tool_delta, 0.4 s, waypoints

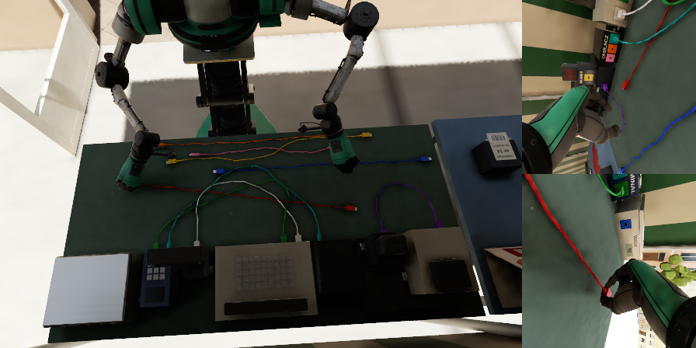R -515 1058 391, -65 76 2, -2 1 -100, 6, tips 15 32 124, 16 62 125, 6 45 64, -10 43 57, -22 42 52. L 293 982 430, 64 77 -5, 7 1 100, 18, tips 15 -24 124, 15 -70 125, 7 -43 74, -10 -40 66, -21 -39 59. Base. Camera 1099, -2 93 37, 100 2 0

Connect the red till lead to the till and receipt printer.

R500500500500500500494t501507498i501493498m500500500r500500499l501500499 L534387563504500505501t500501500i500500500m500500500r500499499l500500500 B500500500
